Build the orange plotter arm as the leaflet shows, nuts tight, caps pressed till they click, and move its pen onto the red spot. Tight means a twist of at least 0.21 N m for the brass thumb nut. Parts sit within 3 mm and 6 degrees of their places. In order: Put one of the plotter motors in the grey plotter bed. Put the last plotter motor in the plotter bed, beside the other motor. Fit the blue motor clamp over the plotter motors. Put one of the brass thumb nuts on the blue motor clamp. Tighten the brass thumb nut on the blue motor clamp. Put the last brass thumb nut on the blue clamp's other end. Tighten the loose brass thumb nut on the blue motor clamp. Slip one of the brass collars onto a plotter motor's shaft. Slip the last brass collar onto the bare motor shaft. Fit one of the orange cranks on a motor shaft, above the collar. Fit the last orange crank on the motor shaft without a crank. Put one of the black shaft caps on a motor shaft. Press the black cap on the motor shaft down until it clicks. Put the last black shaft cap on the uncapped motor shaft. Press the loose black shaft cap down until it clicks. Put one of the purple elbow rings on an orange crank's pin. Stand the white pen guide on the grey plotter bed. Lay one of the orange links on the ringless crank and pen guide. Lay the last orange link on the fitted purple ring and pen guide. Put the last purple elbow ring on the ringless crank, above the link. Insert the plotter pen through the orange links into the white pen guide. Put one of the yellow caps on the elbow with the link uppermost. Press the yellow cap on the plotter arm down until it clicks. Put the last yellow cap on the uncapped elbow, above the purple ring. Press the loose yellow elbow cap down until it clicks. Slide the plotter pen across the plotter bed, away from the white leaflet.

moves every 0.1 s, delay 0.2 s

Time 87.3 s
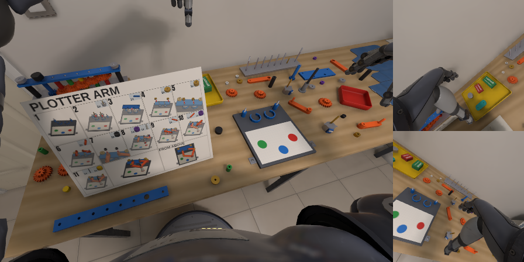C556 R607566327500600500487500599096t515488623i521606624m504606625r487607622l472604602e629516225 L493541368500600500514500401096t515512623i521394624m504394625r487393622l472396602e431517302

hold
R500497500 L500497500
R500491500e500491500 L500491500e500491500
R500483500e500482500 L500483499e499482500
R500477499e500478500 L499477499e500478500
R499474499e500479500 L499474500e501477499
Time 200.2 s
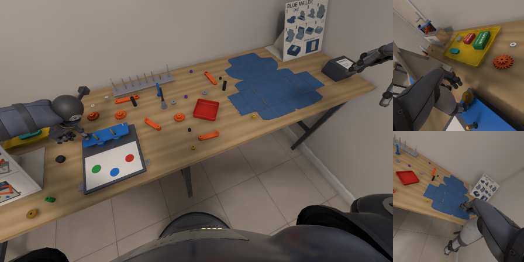C556 R607566327500600500487500599096t515488623i521606624m504606625r487607622l472604602e629517226 L383633331500600500600500492044t515487625i524428626m507428625r490460566l479461560e370553265

R501500500 L493500510500488500500t504491499
L498500514500487500500t507492500
L504500514500487500500t511494500
R500501502 L510500513500487500500t511500501
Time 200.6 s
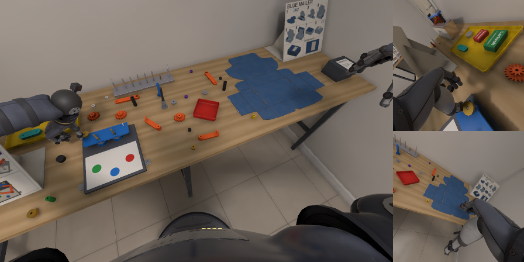C556 R607566327500600500487500599096t515488623i521606624m504606625r487607622l472604602e629517226 L378633331500600500599500512037t506480623i524428626m507428625r490460566l479461560e371554268

L515501508500487500500t509506502
L517501502500487500500t505510502
L516501495500488500500t501512502
L515501491500489500500t496511502
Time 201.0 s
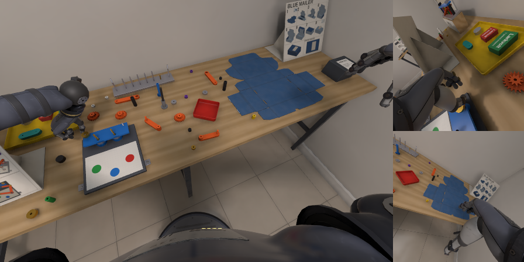C556 R607566327500600500487500599096t515488623i521606624m504606625r487607622l472604602e629517225 L382633335500600500594500534026t521469623i524428626m507428625r490460566l479461560e376556274

L514500495500493499500t494508501
R499500500 L511500501t493504500
L506500503t495500500
L502500502500500500500t497497499
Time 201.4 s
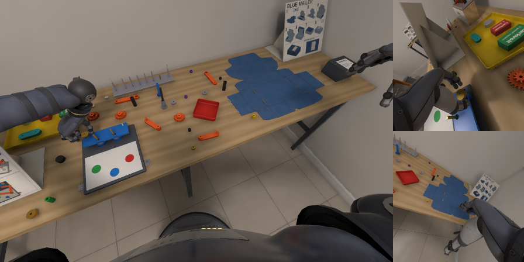C556 R607566327500600500487500599096t515488623i521606624m504606625r487607622l472604602e629517226 L388633333500600500588500547039t519482625i524428626m507428625r490460566l479461560e378557278

Lt499496499
Lt500496499
R501499499 L500500500t500498500
hold
L500500501
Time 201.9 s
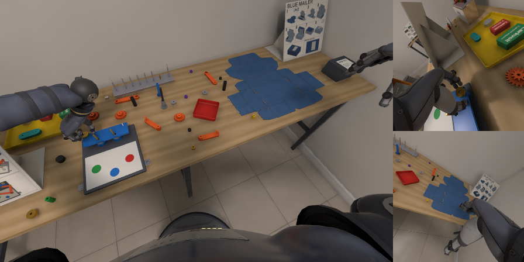C556 R607566327500600500487500599096t515488623i521606624m504606625r487607622l472604602e629517226 L389633334500600500588500547036t515479624i524428626m507428625r490460566l479461560e379557278

hold
hold
hold
L495499498
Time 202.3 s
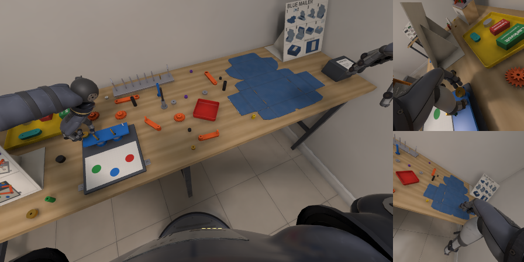C556 R607566327500600500487500599096t515488623i521606624m504606625r487607622l472604602e629517225 L389633334500600500588500547035t515478624i524428626m507428625r490460566l479461560e379557279

L491499494
L494500489e494496493
L497500486
L494500486
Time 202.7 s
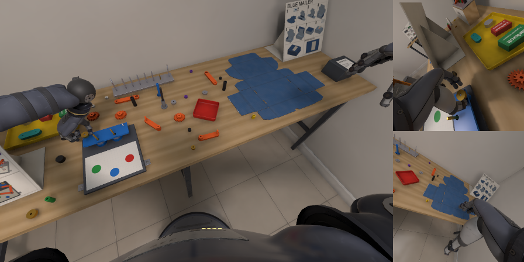C556 R607566327500600500487500599096t515488623i521606624m504606625r487607622l472604602e629517225 L387633333500600500589500547036t515479624i524428626m507428625r490460566l479461560e378557277

L489501488t499494499
R498500500 L484501493t500492499
L482500500t502490499
L485500508500499501500t505490499
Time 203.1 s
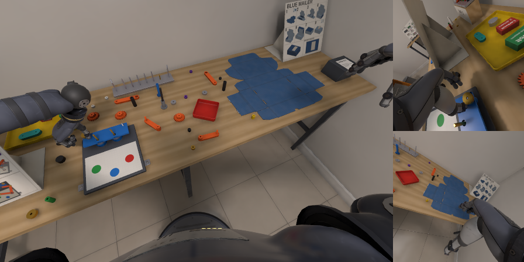C556 R607567327500600500487500599096t515488623i521606624m504606625r487607622l472604602e628517226 L384633328500600500589499546041t512484624i524428626m507428625r490460566l479461560e375556273

R500500500 L491500514t507492500
R501500501 L499500517t508498501
L505501516t508502501
L511501512t506507502
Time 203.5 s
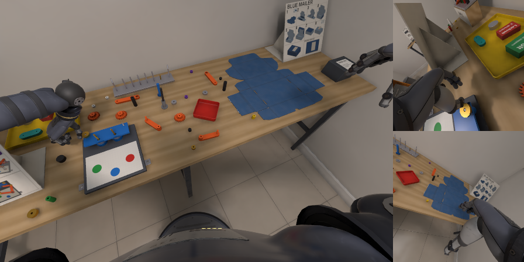C556 R607567327500600500487500599096t515488623i521606624m504606625r487607622l472604602e629517226 L379633331500600500588500547027t512470623i524428626m507428625r490460566l479461560e375556273

L515501507t503510502
L516501499t499512502
L514500492t496510501
L509500487t493508501
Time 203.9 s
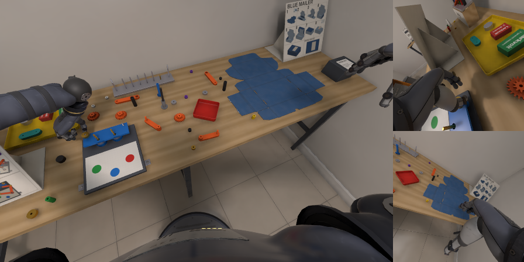C556 R607567327500600500487500599096t515488623i521606624m504606625r487607622l472604602e629517225 L383633335500600500588500547028t521471624i524428626m507428625r490460566l479461560e378557277

L503500484t492504500
L495500485t493500499
R498500500 L489500488t495496499
L485500495t498494499
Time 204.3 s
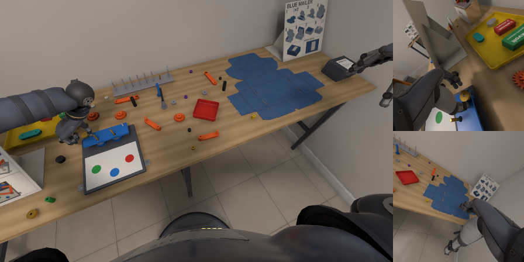C556 R607567327500600500487500599096t515488623i521606624m504606625r487607622l472604602e629517226 L386633329500600500588500547042t516485625i524428626m507428625r490460566l479461560e376557275

L484500502t501492500
R500499500 L487500508t505492500
L491500514t509492500
R500500501 L498500518t511495500
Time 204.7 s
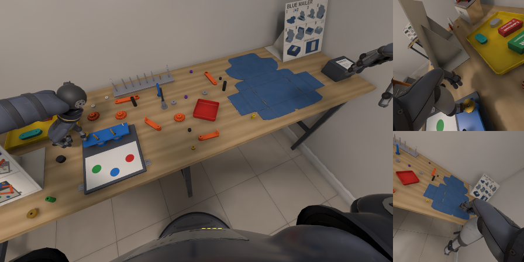C556 R607567328500600500487500599096t515488623i521606624m504606625r487607622l472604602e629517226 L381633328500600500588500547039t506482624i524428626m507428625r490460566l479461560e374556272

L505501518t511501501
L512501514t509506502
L516501507t505509502
L517500499t501511502
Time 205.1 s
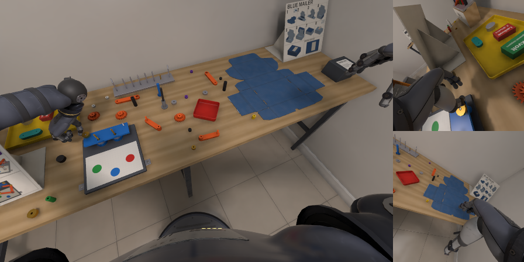C556 R607567327500600500487500599096t515488623i521606624m504606625r487607622l472604602e629517226 L380633334500600500588500547026t517469623i524428626m507428625r490460566l479461560e377557275

L515500493t497510501
L509500488t494507501
L502500485t493503500
L494500485t493499500
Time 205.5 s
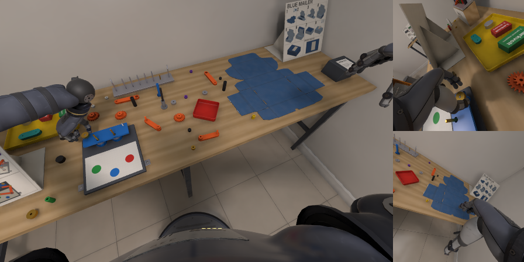C556 R607567327500600500487500599096t515488623i521606624m504606625r487607622l472604602e629517225 L386633333500600500588500547038t522481625i524428626m507428625r490460566l479461560e378557277

L489500488t494496499
L485500495t497493499
L484500501t500490499
L486500508t504489500
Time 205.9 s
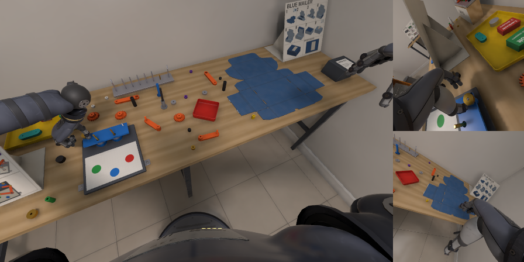C556 R607567327500600500487500599096t515488623i521606624m504606625r487607622l472604602e629517226 L384633327500600500588500547044t512487625i524428626m507428625r490460566l479461560e375557273

L490500514t508490500
L498500518t511494500
L505500518t510500501
L511501514t508506502
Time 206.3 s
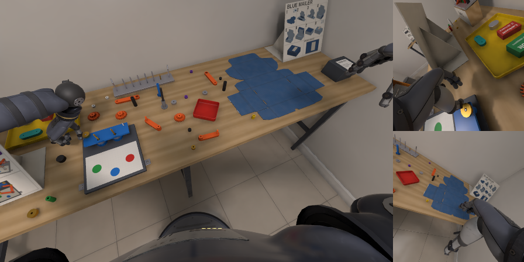C556 R607567328500600500487500599096t515488623i521606624m504606625r487607622l472604602e629517226 L379633330500600500588500547028t509472623i524428626m507428625r490460566l479461560e375557273

L516501508t505509502
L517500500t501512502
L515500494t496513502e501497502
L514501497t493511501
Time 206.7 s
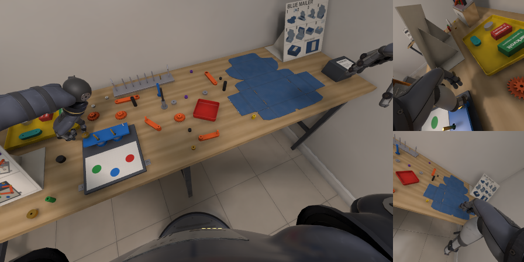C556 R607567327500600500487500599096t515488623i521606624m504606625r487607622l472604602e629517225 L383633334500600500588500547027t523470623i524428626m507428625r490460566l479461560e378557277

L513500502t492506500
Lt494501500
Lt497497500
R499500500 Lt499496500
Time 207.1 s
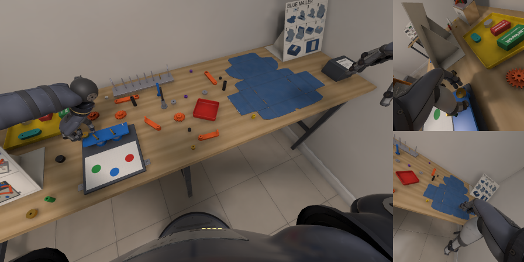C556 R607566327500600500487500599096t515488623i521606624m504606625r487607622l472604602e629517226 L389633334500600500588500547040t517483625i524428626m507428625r490460566l479461560e379556279

hold
L499500499
L496500497
L492500494t500499500
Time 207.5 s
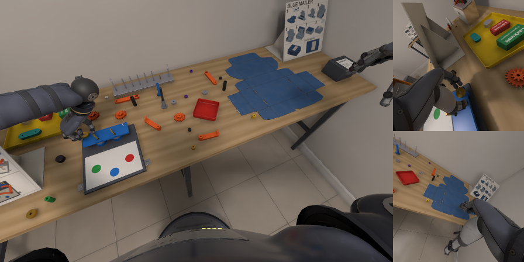C556 R607566327500600500487500599096t515488623i521606624m504606625r487607622l472604602e629517226 L389633334500600500588500547036t515479625i524428626m507428625r490460566l479461560e380556279

L494500490
L497500487
L494500486499500500500t500496499
L489500488t499494499
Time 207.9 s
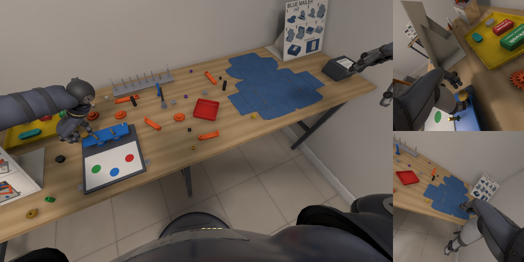C556 R607566327500600500487500599096t515488623i521606624m504606625r487607622l472604602e629517225 L387633331500600500588500547039t516483625i524428626m507428625r490460566l479461560e377556276

L484500494500500500500t500492499
L483500500t502490499
L484500507t505489499
L489500513t508490499
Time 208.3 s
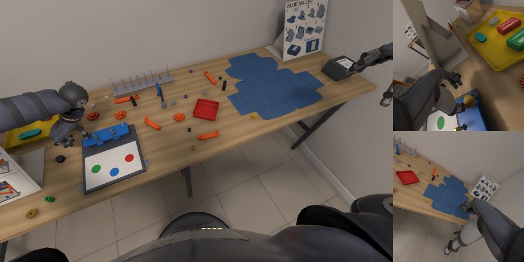C556 R607566327500600500487500599096t515488623i521606624m504606625r487607622l472604602e628517226 L382633327501600500589500546041t509484624i524428626m507428625r490460566l479461560e374556273

R500500501 L497500517t511493499
L503500519t516495500
L508499517
L512498514t523504503
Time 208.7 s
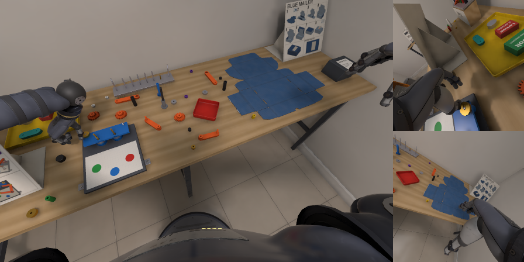C556 R607566327500600500487500599096t515488623i521606624m504606625r487607622l472604602e629517226 L380633331500600498589500546028t501472621i524428626m507428625r490460566l479461560e375556275

L514498509t524509504
R501502503 L516498507t525515505
L518498509t524521505
L518498514t523527505
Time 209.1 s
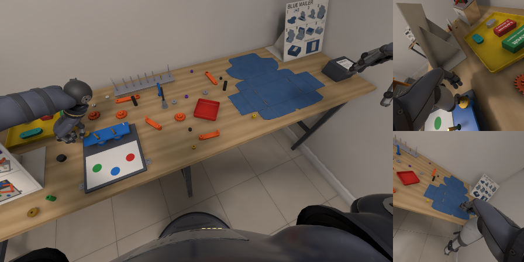C556 R607566328500600500487500599096t515488623i521606624m504606625r487607622l472604602e629517226 L384633332500600498589501546015t507458619i524428626m507428625r490460566l479461560e378556277

R502502503 L515498516t521535506
Lt520542507
Lt520548507
Lt520554505
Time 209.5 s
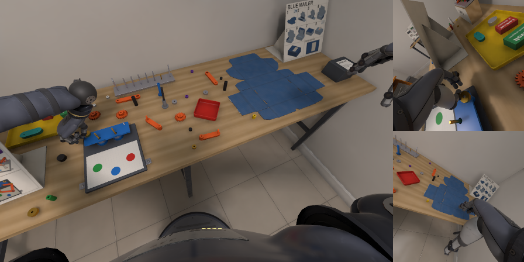C556 R608565327500600501487499599096t515488623i521606624m504606625r487607622l472604602e630517227 L387634332499600498588502547008t514452616i524428626m507428625r490460566l479461560e379557279

Lt520559504
Lt506527509i500506500m500505500
Lt502517506
Lt501514505i500507499m500505500
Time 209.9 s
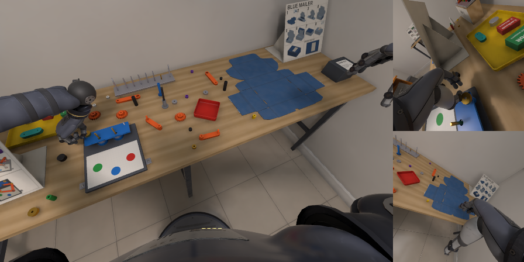C555 R608565328500600501487499599096t515488623i521606624m504606625r487607622l472604602e630517227 L387633331499600498588502548012t515456619i524428626m507428625r490460566l479461560e379557279

Lt503514506i500507499m500505500
R502501503 L509497510t505517509i500506500m500505500
R501501502 Lt506518509m500505500
Lt506516509i500504500m500505500
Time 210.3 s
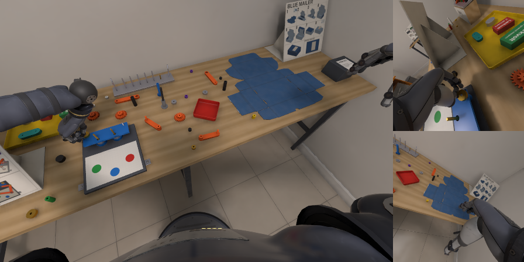C556 R607566327500600500487500599096t515488623i521606624m504606625r487607622l472604602e629517226 L387634332499600498588501547000t509445615i524436625m507434625r490460566l479461560e379557278

Lt505515508i500505500m500506499
R502502503 L507497509t505515508i500505500m500507499
Lt506514508i500502500m500508499
Li500500499m499509498
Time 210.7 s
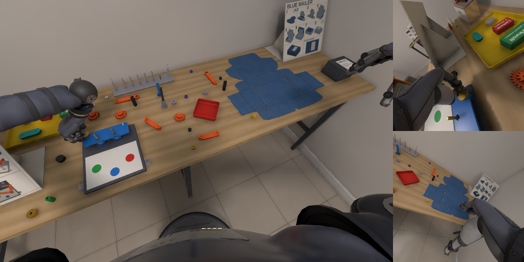C556 R607566328500600500487500599096t515488623i521606624m504606625r487607622l472604602e629517226 L388634332500600499588501547000t509443617i524442626m507436627r490460566l479461560e379557279

Lm499510498
Lm499511497
Lm500512497
L507498509t507504502i498506498m499513494r500500499l500500499
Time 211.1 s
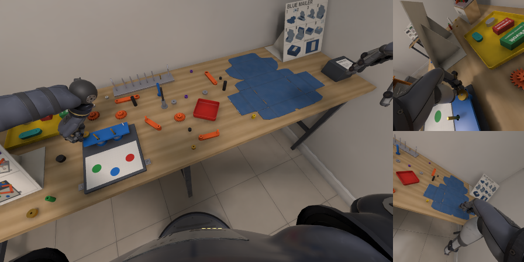C556 R607566328500600500487500599096t515488623i521606624m504606625r487607622l472604602e629517226 L388633333500600499588501547000t509443618i524442625m507438629r490460566l479461560e379557279

Lt508489494i497514495m498520489r500500497l500500497
Lt511476483i496520491m497527483l501500497
Lt511476483i496520490m498528483r500500497
R502501501 Li495520491r500500497l501499497
Lt509480485i493517491
Lt508481486r500500497
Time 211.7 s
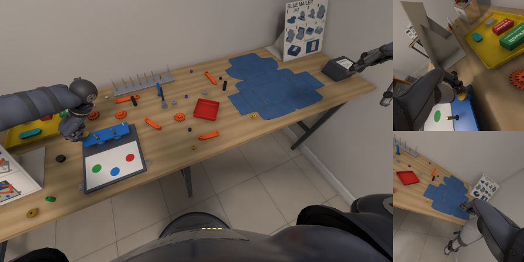C556 R607566328500600500487500599096t515488623i521606624m504606625r487607622l472604602e629517226 L388633333499600499588501547000t511439616i526445624m507437628r490460563l479461557e379557279

Lr500500497l500500498
Li492513494l500500498
R502501501 L507499501500505499500r500499497l500499498
L508499501500516499500t506486491i493511495m497528485
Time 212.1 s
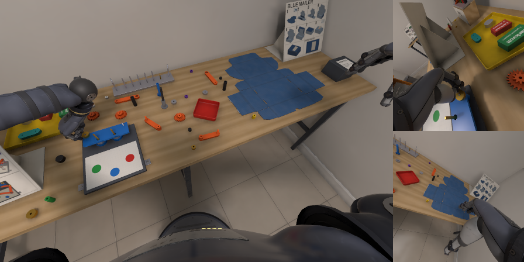C556 R607566327500600500487500599096t515488623i521606624m504606625r487607622l472604602e629517225 L388633334500600500588501547000t513437615i528449623m508437628r490460560l479460554e380557279

L509499500500525499500t506489494i495511495m497526487
L509500500500528499500t506488493i495513494m497527486r499498499
L509500500500528500500t507487492i495515493
L509500500500529500500t507486490i495517492m497528484
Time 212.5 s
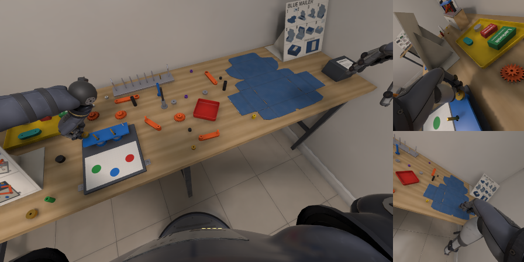C556 R607566328500600500487500599096t515488623i521606624m504606625r487607622l472604602e629517226 L388633334500600500596500529000t512437615i525445625m507437629r490459557l479459552e378555276

R502501499 L510501500499529499500i496519491m496529484
L510501499499528499500t507485489
L510501498500529499500t508484488i499521490m497530483l500499500e490493483
L511501497500529499500t510483488i501522490
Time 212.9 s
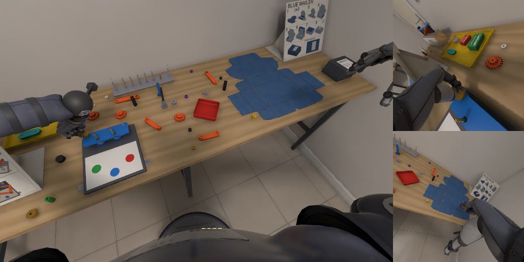C556 R607566327500600500487500599096t515488623i521606624m504606625r487607622l472604602e630517225 L388633335499600500599501487000t511436615i520442625m508436629r490458557l479459552e373553270

L511501498499529499500t509482488i498522490m497531483l500499499
L508503497499528499500t507484488i494513494m498532482
L507502495500523499500i495510495
R500499498 L504501494500513499500t507484488r500499499
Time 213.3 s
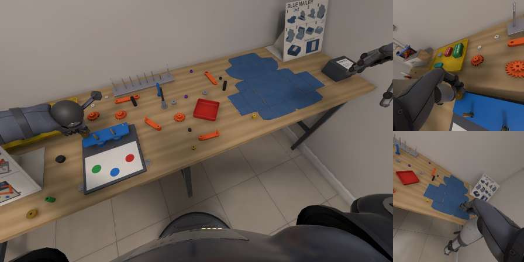C556 R607566327500600500487500599096t515488623i521606624m504606625r487607622l472604602e629517225 L389633336499600500588501452000t513435614i526451622m506436629r490457557l478458552e369551262

R500499499 Lt507485489i496505497
Lt506489493i497506497m499530484r500499498l500500499
Lt505496498i499503498m499526487r500499498l500499498
Lt505500501i501501499m500524489l500500499
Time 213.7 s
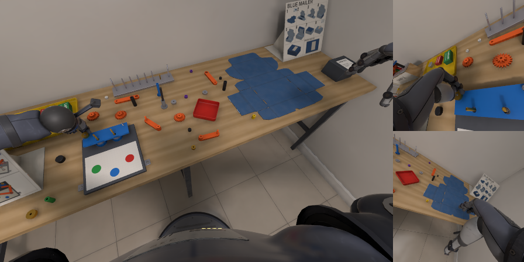C556 R607566327500600500487500599096t515488623i521606624m504606625r487607622l472604602e629517225 L390633335499600501572501430000t513433614i523454621m506435629r490457556l478458551e367551257

Lt504514506i502492501m500514492r500502502l501502502
Lt502528510i503482503m499500496r500503507l501503506
L502501495t500541511i503478503m498494497r500503511l501503509
Lt500542511i503477503m499494497
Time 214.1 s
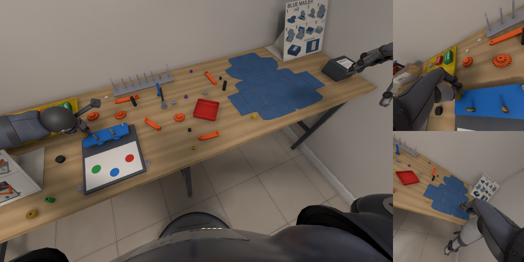C556 R607566327500600500487500599096t515488623i521606624m504606625r487607622l472604602e629517225 L391633335499600501572501430000t513435615i523453621m509434630r490457555l478458550e366551257

R501500498 Lt501546510i502487501
L503507495t500550506i499496500r500500502l500500502
Lt499546504
Lt499545504i498501500
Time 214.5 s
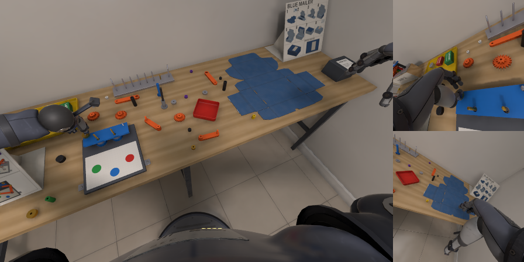C556 R607566327500600500487500599096t515488623i521606624m504606625r487607622l472604602e629517226 L390631336499600502572502430011t517454620i526427625m506428626r490460565l479461559e366551257

Lt499539503m500501500
Lt499497501
Lt499482501i499500501
Lt499480501
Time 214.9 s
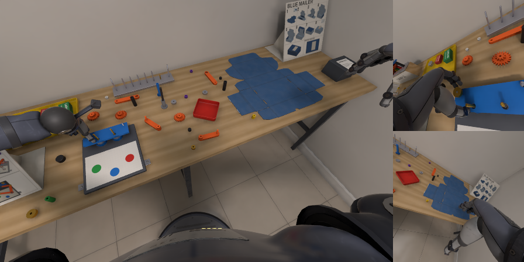C556 R607566327500600500487500599096t515488623i521606624m504606625r487607622l472604602e629517226 L391633335500600500572500430056t516498624i524428624m506427625r490460566l478461560e366551257

Lt500482499
Lt500488498
Lt500491498m500502499
Lt500494499
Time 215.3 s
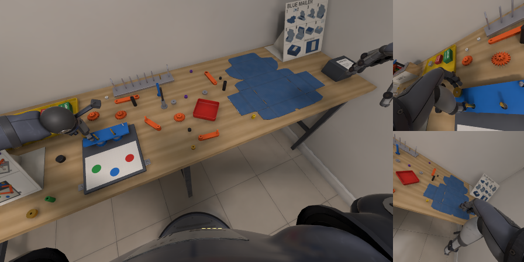C556 R607566327500600500487500599096t515488623i521606624m504606625r487607622l472604602e629517226 L391633335500600500572500430040t515482625i523428625m506427626r490460566l478461560e366551257

Lt500497500m500502499
Lt500499500
Lt500501500
Lt500502501m500502500
